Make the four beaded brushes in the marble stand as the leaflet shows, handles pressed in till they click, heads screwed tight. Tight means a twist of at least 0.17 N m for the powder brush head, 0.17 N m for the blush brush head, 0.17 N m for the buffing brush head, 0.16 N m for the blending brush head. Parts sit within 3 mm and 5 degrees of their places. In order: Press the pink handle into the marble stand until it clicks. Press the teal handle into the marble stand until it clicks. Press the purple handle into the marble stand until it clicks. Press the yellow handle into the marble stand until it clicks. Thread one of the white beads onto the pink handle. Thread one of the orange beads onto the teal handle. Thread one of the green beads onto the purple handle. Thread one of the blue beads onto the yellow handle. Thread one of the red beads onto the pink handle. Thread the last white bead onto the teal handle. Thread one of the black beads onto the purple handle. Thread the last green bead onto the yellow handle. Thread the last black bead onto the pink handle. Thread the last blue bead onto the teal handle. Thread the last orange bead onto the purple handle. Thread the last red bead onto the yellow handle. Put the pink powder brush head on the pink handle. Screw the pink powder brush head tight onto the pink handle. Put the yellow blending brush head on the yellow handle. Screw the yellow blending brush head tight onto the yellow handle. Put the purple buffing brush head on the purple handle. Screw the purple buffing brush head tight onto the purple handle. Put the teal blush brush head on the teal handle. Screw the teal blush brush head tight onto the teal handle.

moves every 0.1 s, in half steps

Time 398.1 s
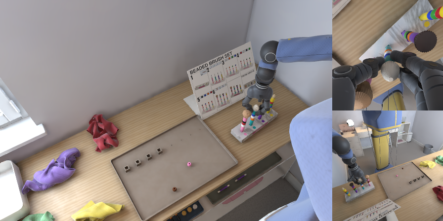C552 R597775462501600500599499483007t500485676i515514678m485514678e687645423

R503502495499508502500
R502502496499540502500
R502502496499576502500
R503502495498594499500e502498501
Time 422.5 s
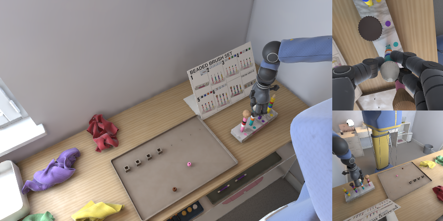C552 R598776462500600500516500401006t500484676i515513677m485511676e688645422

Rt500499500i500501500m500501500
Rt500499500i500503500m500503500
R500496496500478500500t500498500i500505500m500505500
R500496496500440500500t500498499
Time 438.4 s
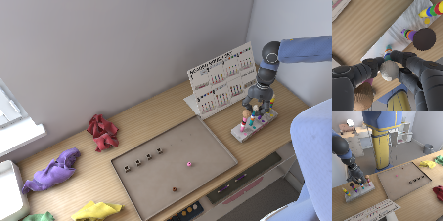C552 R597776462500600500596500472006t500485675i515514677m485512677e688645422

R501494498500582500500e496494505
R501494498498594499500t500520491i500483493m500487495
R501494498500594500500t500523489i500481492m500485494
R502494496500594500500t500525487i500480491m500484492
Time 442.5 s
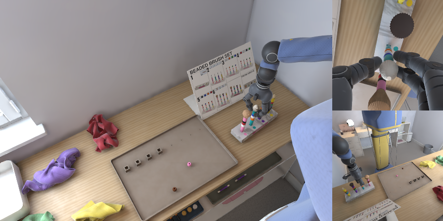C552 R597776462500600500579500439018t500478676i515520678m485518677e687645423

R500496496502404501500i500496500m500497501
R501498494500418500500t500504500m500496500
R500498496500454500500t500504500i500496500m500497500
Rt500507497i500495498m500495498
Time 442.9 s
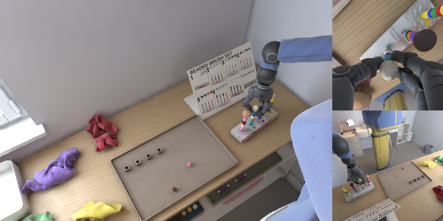C552 R597776461500600500598500482010t500483677i515516678m485514678e688645422

R499496497t500517492i500487495m500488495
R499496497500512500500t500523488i500482492m500483492
R501496498500548500500m500486494
R501494498500582500500t500518492i500485494m500490496
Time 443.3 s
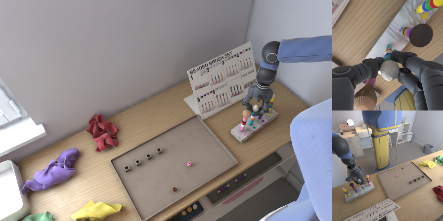C552 R597776462500600500591500459005t500485675i515514677m485510676e688645422

R501494498500594500500t500520491i500484493m500489495
R503494499500596500500t500523489i500481492m500486494e499496502
R504494497500596500500t500525487i500479491m500484493
R502494496500594500500t500526486i500479490
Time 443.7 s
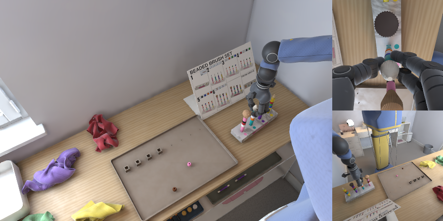C552 R597776462500600500541500409004t500485675i515514677m485510676e688645422

R503494495498578499500t500516493i500487495m500490496
R502494496498542499500t500503499i500498499m500499499
R501494494500512500500t500499500i500501500m500502500
R501496494t500498500i500503500m500503500
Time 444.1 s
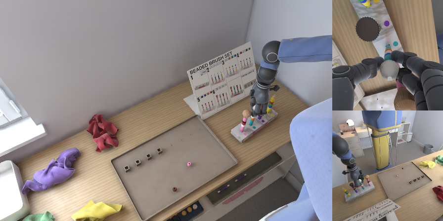C552 R597776462500600500514500401008t500482676i515515677m485511676e688645422

R500496496500484500500t500497500i500504500m500504500
R500496496500446500500t500498499i500504500m500504500
R500496496500416500500t500498499m500504500
R497496496502406501500m500502500
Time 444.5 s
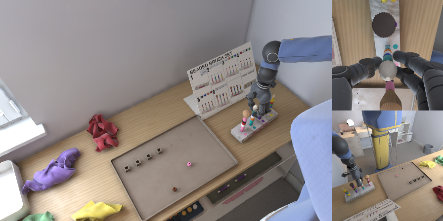C552 R598776462500600500556500417016t500479675i515519677m485515676e688645422

R497496496502406501500t500497501i500500501m500502502e496494505
R497498496501404498500i500496501m500499502
R497496496503404499500
R500498496500424500500i500495500m500497500
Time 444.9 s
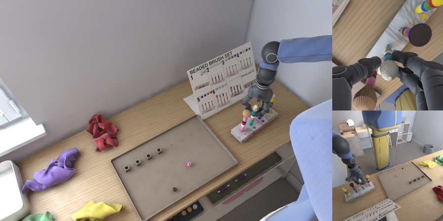C552 R597776461500600500596500473017t500477676i515516679m485515678e687644423

R500496496500462500500t500507498i500495498m500495498
Rt500517494i500488495m500488495
R499496497t500526488i500480490m500481491
R499496497500520500500t500524488i500479490m500482492
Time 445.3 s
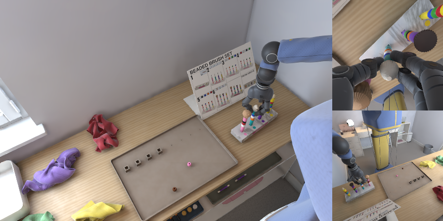C552 R597776461500600500598500481005t500484674i515513677m485509676e687645423

R499494497500556500500t500519492i500482493m500487495
R501494498500584500500t500517493i500484493m500490496
R501494498500594500500t500518492i500483493m500488495
R501494498500596500500t500523489i500479491m500485493e503498499
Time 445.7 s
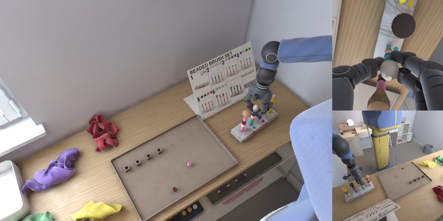C552 R597776462500600500569500427004t500484675i515513677m485509676e687645423

R501496498500596500500t500525487i500477489m500483492
R502496496500596500500
R502494496500574500500t500513494i500488495m500491496
R502494496500534500500t500499500i500501500m500501500
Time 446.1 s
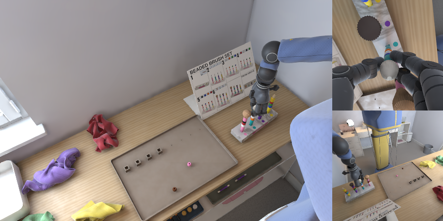C552 R597776462500600500515500401005t500484675i515513678m485508676e688645422

Rt500498500i500502500m500502500
Rt500498500i500503500m500503500
R500496496500476500500t500497500i500504500m500504500
R500496496500438500500
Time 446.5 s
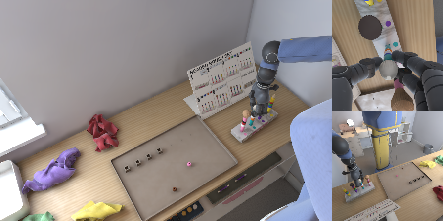C552 R597776462500600500528500404012t500480675i515517678m485512676e688645422

R499496497500414500500m500503500e499496502
R497498496502406501500t500501500
R497496496502406501500t500500501i500497500m500501502
R500498496500406500500t500502501i500496500m500499502
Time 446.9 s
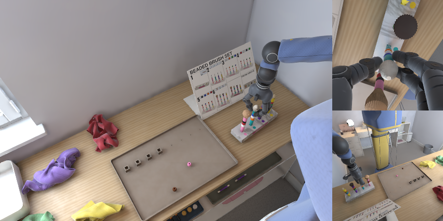C552 R597776462500600500584500445014t500479676i515517678m485514677e688645422

R500496496500406500500t500502501i500496500
R498496495502430501500t500503500e499494502
R497496496502470501500t500504500i500501500
Rt500506498i500494498m500495498
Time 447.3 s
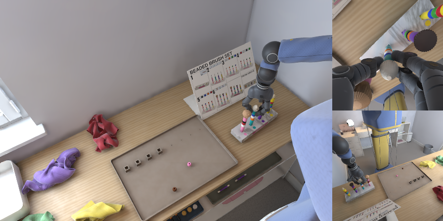C552 R597776461500600500598500482010t500482676i515516678m485513678e688644422

Rt500515493i500485494m500486494
Rt500517492i500482493m500484493
Rt500515493i500485494m500488495
Ri500485494m500490496
R501494498500524500500t500514494i500486494
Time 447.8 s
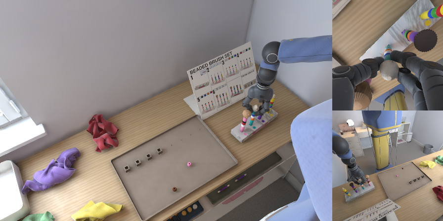C552 R597776461500600500598500482005t500484675i515514678m485509677e687644423

R501494498500564500500m500491496
R501496498500588500500t500518492i500483493m500488495
R501496498498594499500t500522489i500480491m500485493
R501494498498594499500t500525487i500478490m500483492
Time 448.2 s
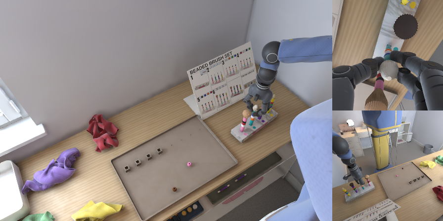C552 R597776462500600500572500431005t500484675i515513678m485509677e687645423

R501494498500596500500t500528485i500476488m500481491
R502494496500594500500t500525487i500478490m500483492
R502494496500566500500t500511495i500490496m500493497e499496502
R502494496500528500500t500499500i500501500m500501500
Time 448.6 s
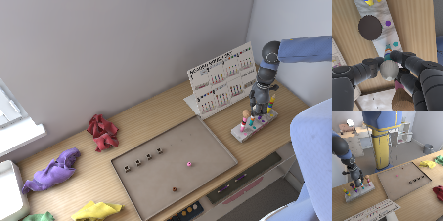C552 R597776462500600500517500402004t500484675i515513678m485508677e688645422

Rt500498500i500502500m500502500
Rt500498500i500503500m500503500
R500496496500498500500t500497500i500504500m500504500
R500496496500496500500t500495500i500506500m500510500
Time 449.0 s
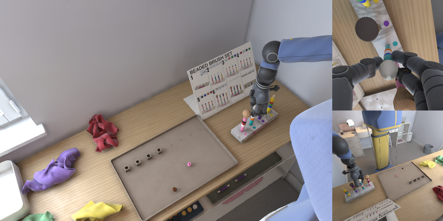C552 R597776462500600500515500401011t500480676i515516678m485511677e688645422

R499496497500470500500t500495500m500512501
R499496497502432501500t500497500m500508501
R497496496502410501500t500501500m500503501
R497496496501404498500
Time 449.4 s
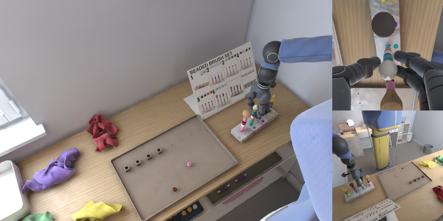C552 R598776462500600500547500412023t500476676i515521678m485521678e688645422

R499498497501406498500
R500498496502406501500t500500501e500498500
R498498495502408501500t500501501i500498500m500498500
R498496495500440500500t500504500i500495500m500495500
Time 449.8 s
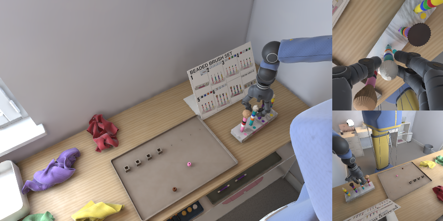C552 R597776462500600500596500473021t500477677i515521678m485521678e688645422

R500496496500478500500t500505500
Rt500505500i500495500m500495500
Rt500505500i500495500m500495500
Rt500502500i500499500m500495500
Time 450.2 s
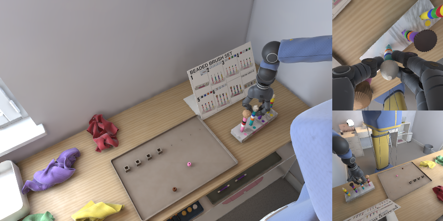C552 R597776461500600500598500482011t500483677i515516678m485515678e688645422

Rt500499500m500495500
Rt500501500i500499500m500499500
R501498498500504500500t500511496i500491497m500494497
R501498498500532500500t500521490i500484493m500487493
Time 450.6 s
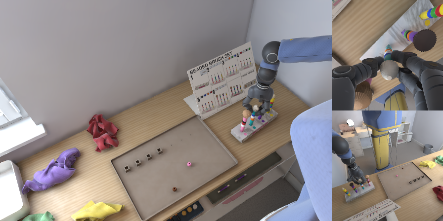C552 R597776461500600500598500478007t500484677i515515678m485512678e688645422

R501498498500570500500t500523489i500482493m500484493
R501496498500590500500t500525488i500481492m500484493
R502496496498596499500t500527486i500479491m500483492e499498502
R504496497498596499500t500529484i500477489m500481491
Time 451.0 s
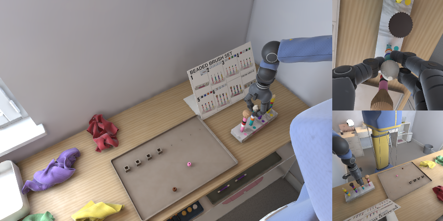C552 R597776462500600500563500423004t500485676i515513678m485509676e687645423

R502496496500596500500
R503496495500592500500t500524488i500482492m500486494
R503494495500558500500t500509496i500493497m500495498
R500496496500522500500t500499500i500501500m500501500
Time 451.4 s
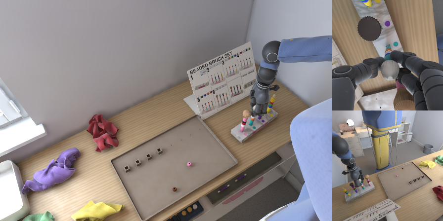C552 R597776462500600500516500401005t500484676i515513678m485510677e688645422

R500496496t500498500i500502500m500502500
Rt500498500i500504500m500503500
R500496496500498500500t500497500i500505500m500504500
R500496496500494500500t500495500i500506501m500510501
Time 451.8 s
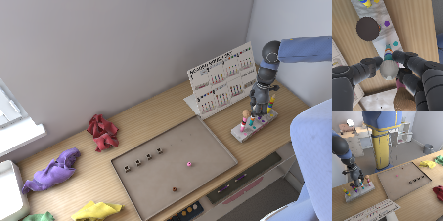C552 R597776462500600500516500401013t500480677i515518678m485513677e688645422

R500496496500464500500t500495500i500505500m500511501
R498498495500426500500t500498500i500503500m500507501e496494505
R497498496500408500500i500501500m500502501
R496494498502406501500
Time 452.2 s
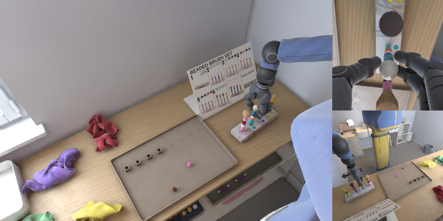C552 R597776462500600500565500424022t500477677i515521678m485522678e687645423

R500496496502406501500
R500496496502406501500
R500496496500412500500t500504500i500496500m500495500
R500498496501446498500t500505500i500495500m500494500
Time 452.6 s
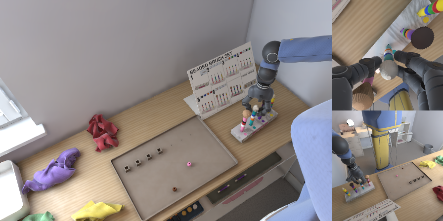C552 R597776461500600500598500479017t500479677i515519678m485519678e688645422

R499498497t500505500i500495500m500494500
Rt500505500i500495500m500494500
Rt500499500i500495500m500494500
Rt500499500i500498500m500494500
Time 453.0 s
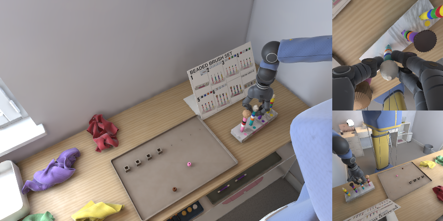C552 R597776461500600500598500482010t500481677i515515678m485513679e687645423

Rt500507497i500496498m500495498
R499496497500508500500t500520492i500488495m500488494
R499496497500540500500t500525489i500484493m500485492
R499496497500576500500t500523489i500484493e502494501
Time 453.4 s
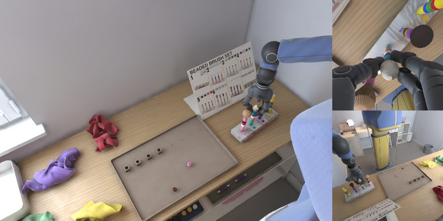C552 R597776461500600500593500463004t500485676i515513678m485510677e687645423

R501496498500594500500t500525487i500481491m500484492
R503496499500596500500t500527485i500479490m500482491
R504496497500596500500t500529484i500478489m500481490
R502494496500596500500m500481491
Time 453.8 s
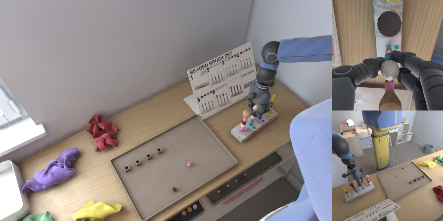C552 R597776462500600500546500411003t500485676i515513677m485509677e687645423

R503494495500588500500t500521490i500485493m500487494
R503496495500552500500t500506498i500495499m500496499
R500496496499518502500t500499500i500501500m500501500
Rt500498500i500503500m500502500
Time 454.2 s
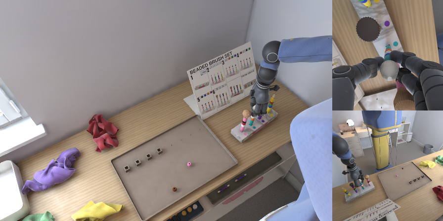C552 R598776462500600500515500401006t500483677i515513677m485511677e688645422

R501496494500500500500t500498500i500504500m500503500
Rt500497499i500506500m500506500
R500498496500490500500t500495500i500507501m500511501
R499498497500456500500t500495500i500505501
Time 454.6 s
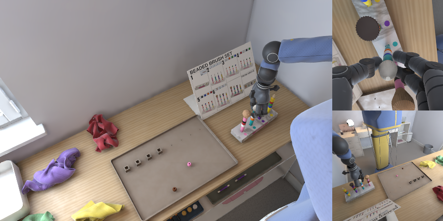C552 R598776462500600500518500402016t500479676i515519677m485516677e688645422

R499498497500422500500t500497500e496494505
R497496496501408498500t500500501m500501500
R496494498503408499500t500501500
R498496495502428501500t500505500i500495500m500495500
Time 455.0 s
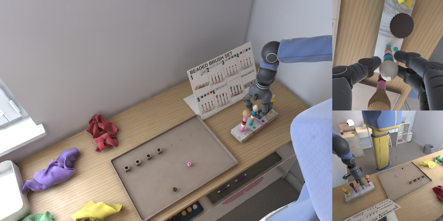C552 R597776462500600500578500437022t500477677i515521678m485521678e687645423

R498496495t500506500
R500496496500494500500i500495500m500495500
Rt500505500i500495500m500495500
R499498497t500501500i500494500m500495500
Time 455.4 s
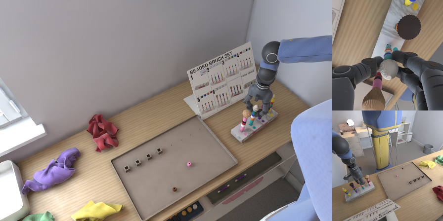C552 R597776461500600500582500443011t500482677i515516679m485515678e687645422

Ri500499499m500495500
Ri500500499m500495500
Rm500495500
Rt500502499i500498499m500499500
Rt500513494i500490496m500493496
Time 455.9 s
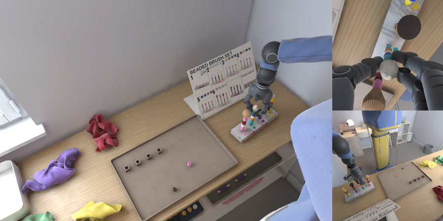C552 R597776461500600500582500443009t500482677i515516678m485510679e687645423

R499496497500522500500t500522490i500483493m500486493
R501496498500560500500t500523490i500482493m500485493
R502496496500584500500t500522489i500481492
R503496495500586500500t500524488i500479491m500488494
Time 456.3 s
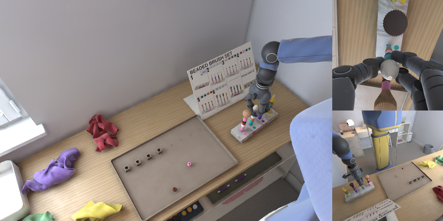C552 R597776462500600500556500417002t500485676i515514678m485505676e687645422

R503496495500576500500t500526486i500478490m500487494
R503496495500556500500t500529484i500476489m500486493e499496502
R500496496500534500500m500490494
R500496496499516502500i500476489m500493496
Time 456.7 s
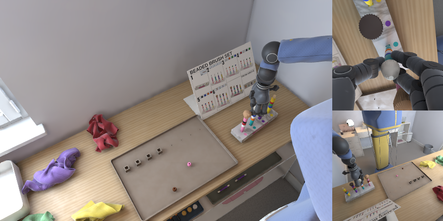C552 R597776462500600501517501402000t500486675i515515678m485499673e687645423

Rm500495497
R501496494500502500500
hold
R498496495
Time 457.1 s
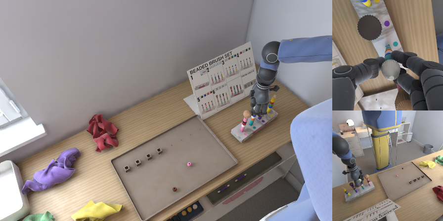C552 R597776462500600500516500401000t500486675i515515678m485500673e688645422

hold
R500496496500504500500
Rm500495498
hold
hold
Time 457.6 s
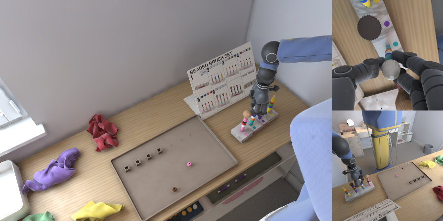C552 R597776462501600500515500401000t500486675i515515678m485500674e687645423

Rt500520490i500482492m500497498
Rt500506497i500494498m500499499
Rt500499500i500501500m500501500
Rt500498500i500502500m500502500
R499496493499502502500t500498500i500504500m500504500
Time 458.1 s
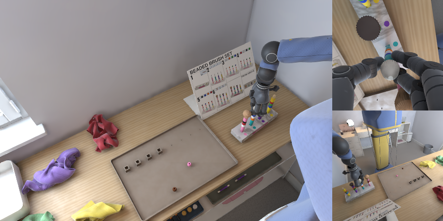C552 R597776462501600500514500401003t500483676i515517678m485500673e687645423

Rt500497500i500505500m500507501
Rt500494500i500506500m500519504
Rt500494500i500503500m500523505
Rt500495500i500501500m500523504
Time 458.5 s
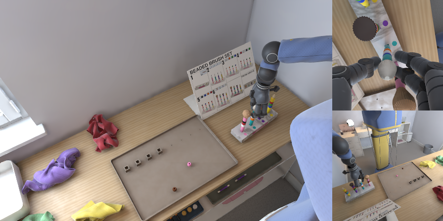C552 R597776461500600500514500401022t500476676i515522678m485519677e688645422

Rt500499500i500499500m500508502
Rt500502500m500499500
Rm500495500
hold
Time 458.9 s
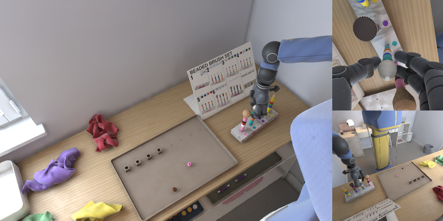C552 R597776461500600500514500401022t500477676i515521678m485522678e688645422

hold
R501494498t500494500i500506500m500506500
Rt500493500i500507500m500508500
R499494497
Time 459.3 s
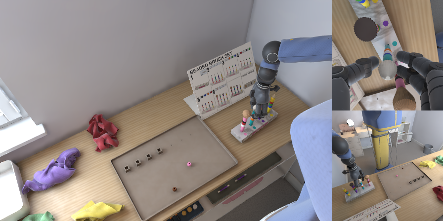C552 R598776462500600500514500401032t500472676i515526678m485527678e688645422

Rm500503500
hold
Ri500501500
hold
R499494497
R499492497
R500486496
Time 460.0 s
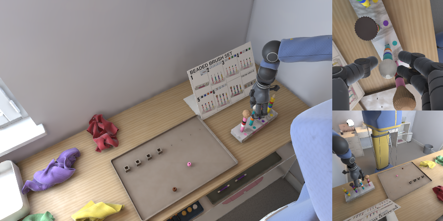C552 R597775462500600500514500401036t500470676i515528678m485528678e688645422

R500476496
R501452498
R496430494t500494500i500506500m500506500
R482422478t500488500i500512500m500512500
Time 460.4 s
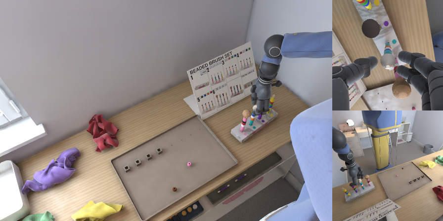C552 R597766461500600500514500401038t500469676i515530678m485530678e691643420

R466426461
R451436445
R440444435
R437450434e469488527
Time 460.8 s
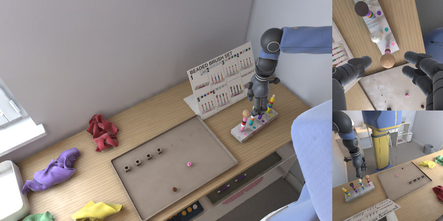C552 R588752451499600501514501401059t500459676i515540678m485540678e688641422

R443458439
R458478453
R475498468
R488502483
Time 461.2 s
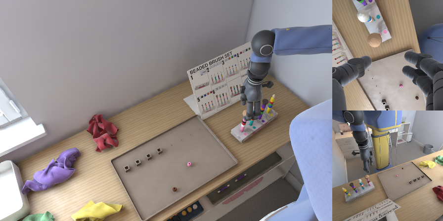C552 R579747441500600501514501401059t500459676i515540678m485540678e682640426

hold
hold
hold
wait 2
R498500495
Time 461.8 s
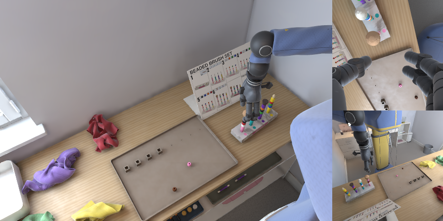C552 R578747441500600500514500401059t500459676i515540678m485540678e682640427

hold
hold
hold
hold
